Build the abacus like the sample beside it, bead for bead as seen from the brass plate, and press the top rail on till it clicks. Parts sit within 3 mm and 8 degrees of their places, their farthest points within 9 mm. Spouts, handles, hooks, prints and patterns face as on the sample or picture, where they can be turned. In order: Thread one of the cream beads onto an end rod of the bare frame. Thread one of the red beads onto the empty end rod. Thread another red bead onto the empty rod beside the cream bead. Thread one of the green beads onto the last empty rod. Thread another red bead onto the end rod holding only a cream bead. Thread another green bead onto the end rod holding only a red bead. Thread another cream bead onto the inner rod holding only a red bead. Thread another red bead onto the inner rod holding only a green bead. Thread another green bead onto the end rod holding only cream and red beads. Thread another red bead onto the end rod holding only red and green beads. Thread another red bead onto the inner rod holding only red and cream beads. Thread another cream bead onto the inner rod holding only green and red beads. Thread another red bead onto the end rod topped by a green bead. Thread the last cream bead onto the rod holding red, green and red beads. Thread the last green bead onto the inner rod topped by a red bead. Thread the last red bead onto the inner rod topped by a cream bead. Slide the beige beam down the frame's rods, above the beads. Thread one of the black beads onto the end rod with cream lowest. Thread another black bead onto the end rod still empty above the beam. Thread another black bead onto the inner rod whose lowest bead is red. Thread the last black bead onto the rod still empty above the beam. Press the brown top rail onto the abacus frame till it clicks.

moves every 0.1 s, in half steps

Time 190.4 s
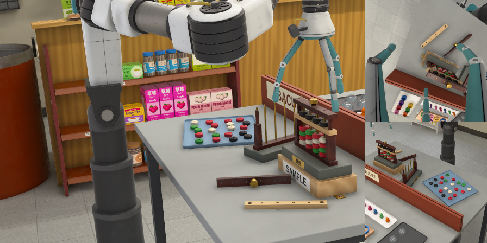C516 R572584584500600500480500598175t500404700i583548700m417548700e512531518

R496498503
B500504500
B500515500
R497496505 B500531500
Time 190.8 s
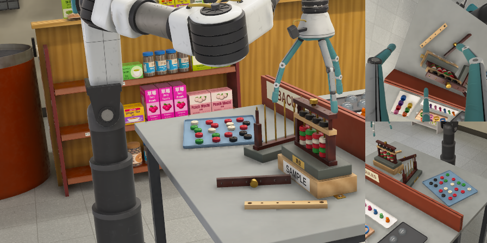C516 R572584585500600501480499598175t500404700i583548700m417548700e512531520

B500545500
B500556500
B500562499
B500562499
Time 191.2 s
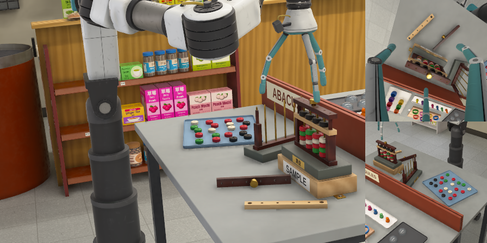C516 R566583612500600500479500598175t500404700i583548700m417548700e509531542

B500557500
B500549500
B500538500
B500524500
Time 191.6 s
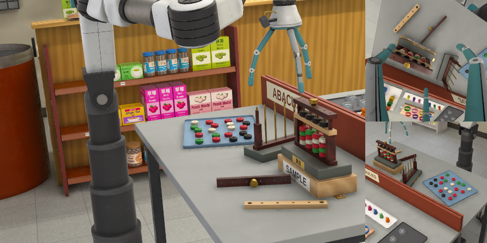C516 R562583632500600500480500598175t500404700i583548700m417548700e503531562

hold
hold
hold
hold
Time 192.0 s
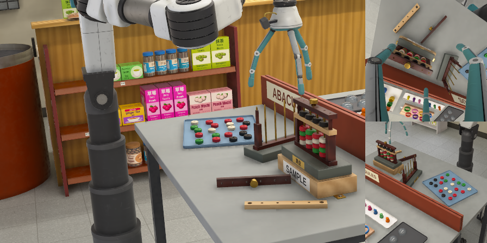C516 R562584629500600500480499598175t500404700i583548700m417548700e501531563

hold
hold
hold
hold
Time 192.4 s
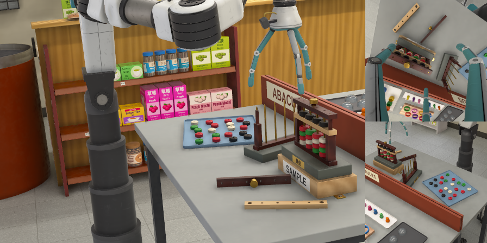C516 R562584631500600500480500598175t500404700i583548700m417548700e502531564

hold
hold
R495498505 B500500500
R485500531500504500500t500506500i495497500m505497500
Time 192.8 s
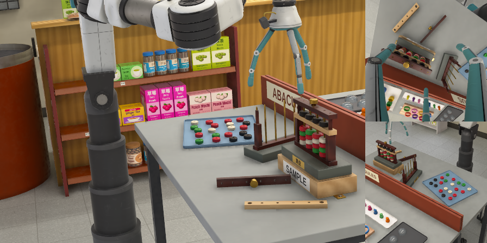C516 R562584631500600500480500598175t500404700i583548700m417548700e502531564

R472502564500510500500t500512500i490494500m510494500
R458508597500516500500t500512500i490494500m510494500
R451514614500520500500t500511500i491495500m509495500
R445524625500524500500t500511500i490495500m510495500
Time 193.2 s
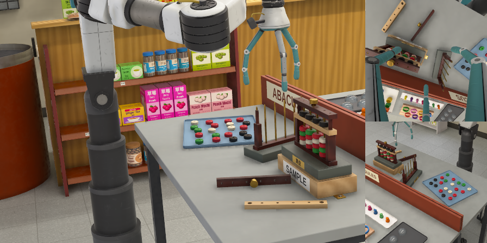C516 R556585646500600500489500599147t500421700i569540700m431540700e508534570

R443530628500526500500t500511500i491495500m509495500
R443538628500530500500t500511500i491495500m509495500e552520564
R446542625500530500500t500511500i491494500m509494500e549512563
R446546623500532500500t500511500i491494500m509494500e549514571
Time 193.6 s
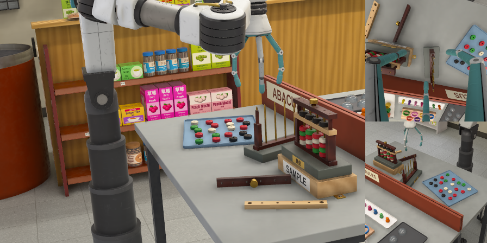C516 R548591665500600500503500600121t500434700i558534700m442534700e518538582

R446550621502534500500t500511500i490494500m510494500
R447554619502534500500t500511500i490495500m510495500
R447558619502534500500t500511500i490495500m510495500
R449560616500534500500t500512500i490494500m510494500
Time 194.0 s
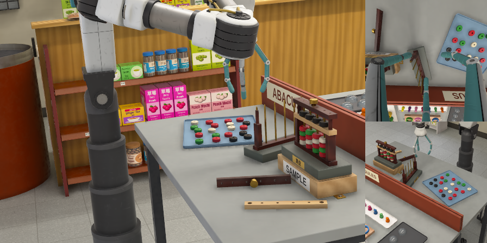C516 R539602687500600500525500597088t500451700i544526700m456526700e526544597

R449562616500536500500t500512500i490494500m510494500
R449566614500536500500t500512500i490494500m510494500
R448568612502534500500t500512500i489494500m511494500
R450570612502532500500t500511500i489494500m511494500
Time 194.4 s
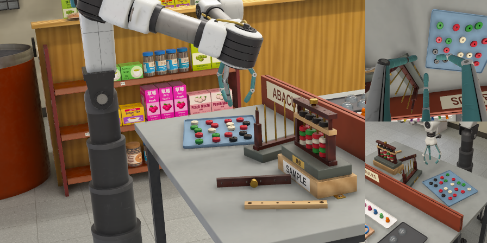C516 R531613706499600500544501590056t500468700i531518700m469518700e530554615

R450572610502532498500t500506500i495497500m505497500
R452576610502532498500t500503500i495497500m505497500
R452576608502530498500t500508498i491494498m509494498
R451580606502526500500t500501500i498499500m502499500e480550595
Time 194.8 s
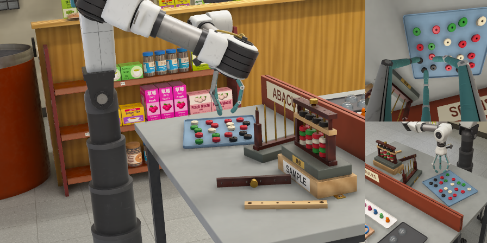C516 R524626725500600500560500580036t500476699i521512699m479512699e528564632

R453580602502524500500t500498500
R459576592502520500500
R463566579502516500500
R474550559
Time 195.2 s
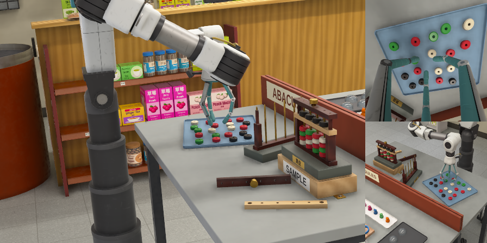C516 R517639740499600500568500573043t500472699i524514700m476514700e524571647

R481536542
R490520522
hold
hold
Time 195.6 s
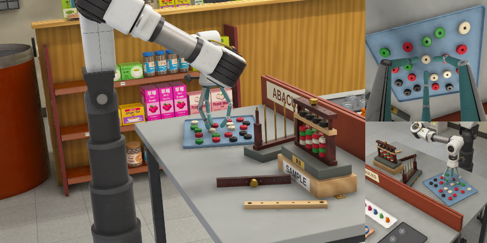C516 R516642744500600500569500572043t500472699i524514700m476514700e522574652

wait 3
R496496503
hold
hold
R496500501
R494504501
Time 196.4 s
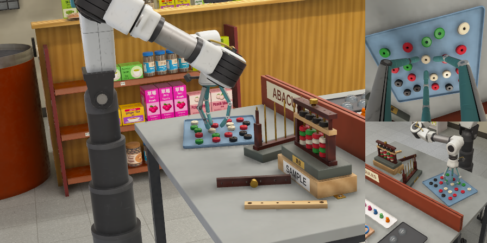C516 R516642744500600501569500572043t500472699i524514700m476514700e522574652

R492508499
R492512499
R492512499
R494512499
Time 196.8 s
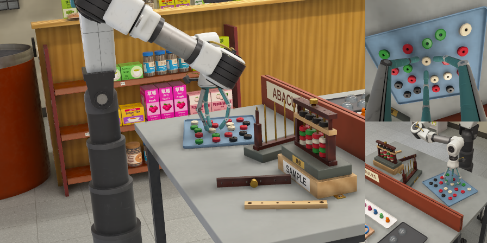C516 R515644744500600501569500572043t500472699i524514700m476514700e521575652

R496512501498500498500
R498514500
R498514500
R498514500
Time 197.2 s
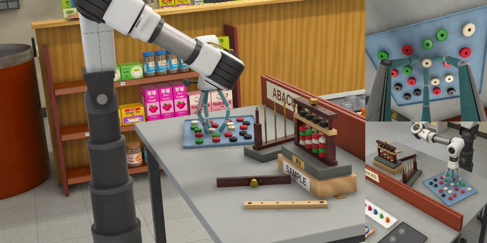C516 R514646743500600500569500572043t500472699i524514700m476514700e521576652

R498514500
R498498500
hold
hold
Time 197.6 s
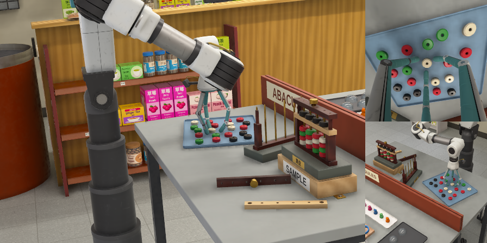C516 R514647743500600500569500572043t500472699i524514700m476514700e520576652

hold
hold
hold
R498496502t500503500i497498500m503498500
Rt500504500i495497500m505497500
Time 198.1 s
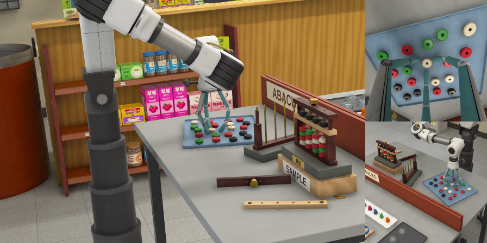C516 R514646743500600500569500572040t500474699i523513700m477513700e521576652

Rt500504500m505497500
R498500500t500504500i495497500m505497500
Rt500504500i495497500m505497500
Rt500504500i495497500m505497500
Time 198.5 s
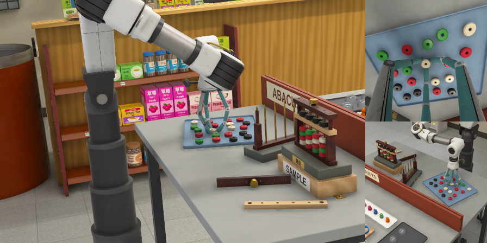C516 R515647743500600500569500572026t500479699i517510700m484509700e521576652

R498496500t500504500i495497500m505497500
R498490500t500502500i497498499m503498499
R504470497t500506498i490494496m510494496
R511446492t500512496i484491493m516491493
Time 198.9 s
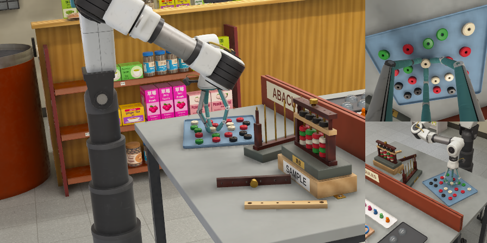C516 R515644743500600500569500572023t500480699i515509700m485508700e521575652

R529420479t500514495i482490493m518490493
R545404464
R562402449t500512496
R573404439e546426437
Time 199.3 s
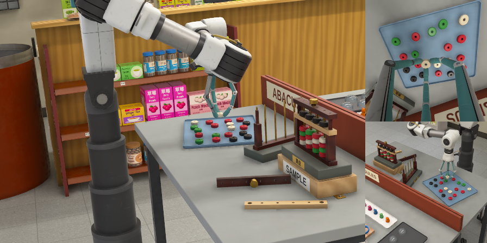C516 R521631738500600500569500572022t500482699i515509699m485508699e525569647

R582412433e549412429
R587416430e542414426
R589426428e528432426
R591432425
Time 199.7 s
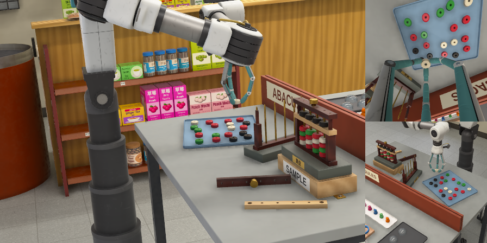C516 R538616724500600500569500572022t500482699i515509699m485508699e532556635

R594438423
R596444422
R598452420
R601460418
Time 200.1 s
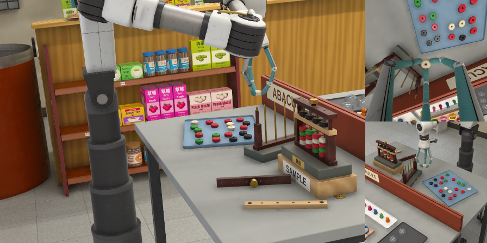C516 R552608712500600500569500572022t500482699i515509699m485508699e534549624

R603470415
R603478417
R594488423
R582496433
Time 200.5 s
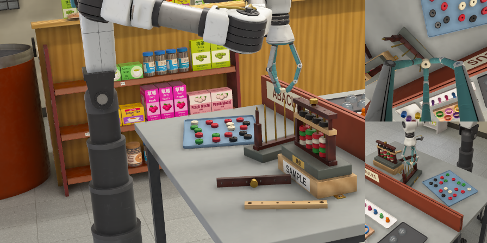C516 R569604698500600500569500572022t500482699i515509699m485508699e533544615

R562502449
R543504464
R523502482
hold
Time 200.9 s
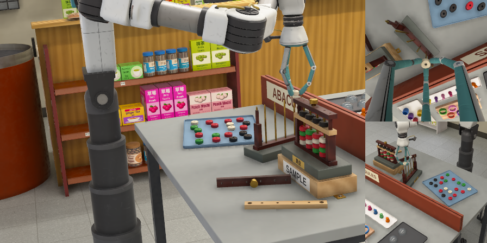C516 R578605691500600500569500572022t500482699i515509699m485508699e532543612

hold
hold
R493502505500498500500
R489508508
R489514508500496500500
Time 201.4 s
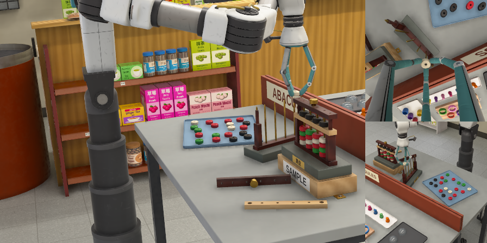C516 R578605691500600500568500573022t500482699i515509699m485508699e532544612

R493522505
R496538503e495512497
R496556501i482491493m518491493
R498580500
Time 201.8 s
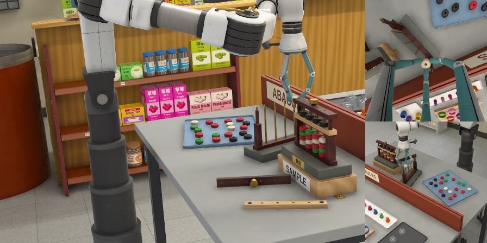C516 R578611691500600500568500574022t500482699i515509699m485508699e532546612

R498598500
R496608503
R496604503
R496586503
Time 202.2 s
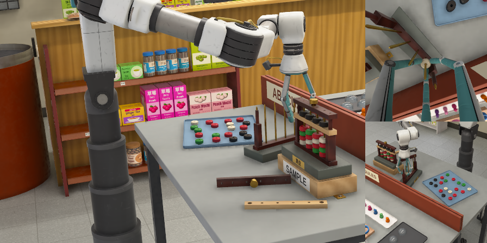C516 R578628691500600500568500574022t500482699i515509699m485508699e529553613

R498564500
R498536502
hold
R496502503
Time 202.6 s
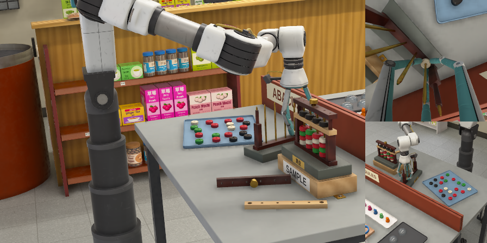C516 R578637691500600500568500574022t500482699i515509699m486508699e528557614

hold
hold
hold
Rt500506499i491495497m509495497
R498500500t500501500i500500501m500500501
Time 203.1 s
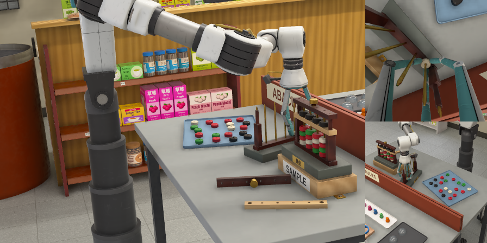C516 R578637691500600500568500574023t500481699i515509699m485508700e528557614

Rt500499500i501500500m499501500
Rt500499500i501501500m499501500
R498494502t500498499i501501499m499501499
R496484503t500497499i502501499m498501499
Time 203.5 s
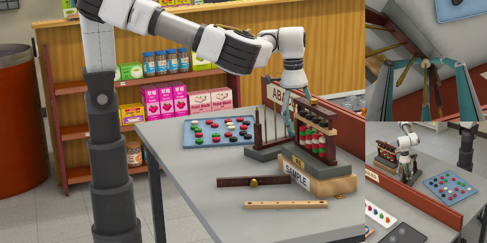C516 R578637691500600500568500574028t500479698i517510700m483510700e528557614

R496458503t500492500i507504499m492504499e507478493
R496428503t500494501i507503500m493504500e510466488
R498398500e516450487
R498378500
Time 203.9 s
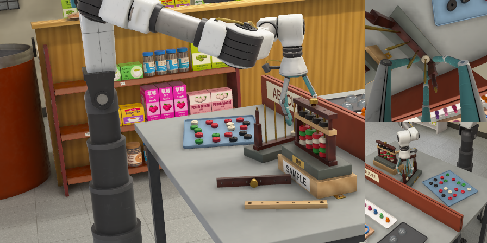C516 R578626691500600500568500574042t500472699i524513699m476514699e529553613

R498370500
R494372503
R483390509
R466412516500496500500
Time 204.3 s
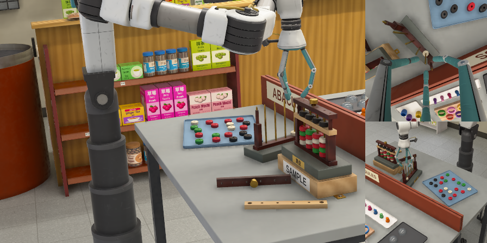C516 R577607691501600500568500574042t500472699i524513699m476514699e532544612

R434444530500492500500
R407472538500486500500
R388502548498482502500
R383524551498478502500
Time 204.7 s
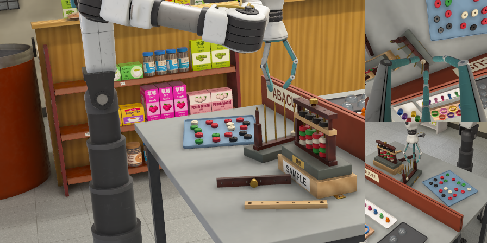C516 R562601698501600500561500579042t500472699i524513699m476514699e532543612

R383546551498476502500
R387560548500474500500e493538515
R392570545500474500500
R396576544500474500500
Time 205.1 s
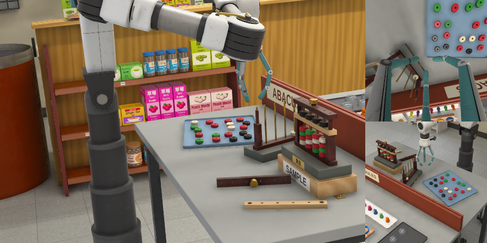C516 R544612706501600500549500587042t500472699i524513699m476514699e532549616

R402584543500474502500
R406590541500474502500
R411594538500476502500
R417596535502478500500
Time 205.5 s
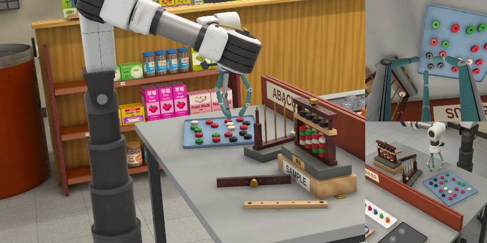C516 R529627713500600500536501593042t500472699i524513699m476514699e529559621

R426590531502482500500
R437582525500486500500
R455562520
R472544513
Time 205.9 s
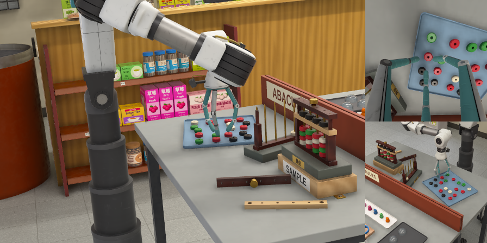C516 R519640717500600499529501596042t500472699i524513699m476514699e526567626

R483524509
hold
hold
hold
hold
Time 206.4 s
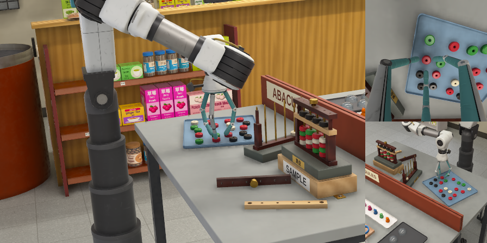C516 R518642717500600500529500596042t500472699i524513699m476514699e525569627

R496514501t500504500i496498500m504498500
R492528501
R492528501t500504500i496498500m504498500
Rt500504500i496498500m504498500
